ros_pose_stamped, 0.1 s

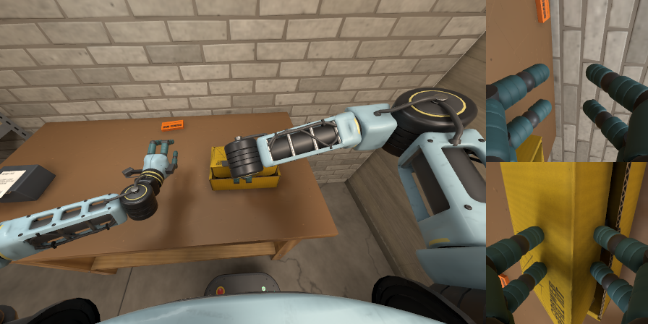R 459 -16 981, 57 0 -82, -82 -1 -57, 40, tips 19 -27 130, 19 30 130, -19 30 131, -19 -27 130. L 525 232 1005, 98 1 -21, 21 0 98, 30, tips 19 23 131, 19 -23 131, -19 -23 131, -19 23 131. Base. Head -3 51. Camera 128 -3 1409, 63 -4 -78, -6 -100 0
right_pose: {position: {x: 0.4586, y: -0.0164, z: 0.9811}, orientation: {x: -0.680, y: 0.671, z: -0.211, w: 0.208}}
right_gripper: {position: 0.0402}
right_thumb: {thumb_x: 0.0187, thumb_y: -0.0266, thumb_z: 0.1301}
right_index: {index_x: 0.0186, index_y: 0.0298, index_z: 0.1304}
right_middle: {middle_x: -0.0186, middle_y: 0.0298, middle_z: 0.1307}
right_ring: {ring_x: -0.0186, ring_y: -0.0270, ring_z: 0.1304}
left_pose: {position: {x: 0.5249, y: 0.2320, z: 1.0045}, orientation: {x: 0.548, y: 0.552, z: 0.446, w: 0.443}}
left_gripper: {position: 0.0299}
left_thumb: {thumb_x: 0.0189, thumb_y: 0.0234, thumb_z: 0.1306}
left_index: {index_x: 0.0186, index_y: -0.0226, index_z: 0.1307}
left_middle: {middle_x: -0.0186, middle_y: -0.0226, middle_z: 0.1306}
left_ring: {ring_x: -0.0186, ring_y: 0.0233, ring_z: 0.1307}
base: {forward: 0.0000, left: 0.0000, turn_left: 0.000}
head: {pan: -0.056, tilt: 0.892}

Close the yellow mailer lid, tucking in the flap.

right_pose: {position: {x: 0.4582, y: -0.0161, z: 0.9753}, orientation: {x: -0.677, y: 0.668, z: -0.220, w: 0.219}}
right_gripper: {position: 0.0252}
right_thumb: {thumb_x: 0.0187, thumb_y: -0.0254, thumb_z: 0.1304}
right_index: {index_x: 0.0186, index_y: 0.0250, index_z: 0.1299}
right_middle: {middle_x: -0.0186, middle_y: 0.0260, middle_z: 0.1298}
right_ring: {ring_x: -0.0186, ring_y: -0.0231, ring_z: 0.1300}
left_pose: {position: {x: 0.5253, y: 0.2320, z: 1.0043}, orientation: {x: 0.548, y: 0.552, z: 0.446, w: 0.443}}
left_gripper: {position: 0.0294}
left_index: {index_x: 0.0186, index_y: -0.0227, index_z: 0.1306}
base: {forward: 0.0001, left: -0.0001, turn_left: 0.000}
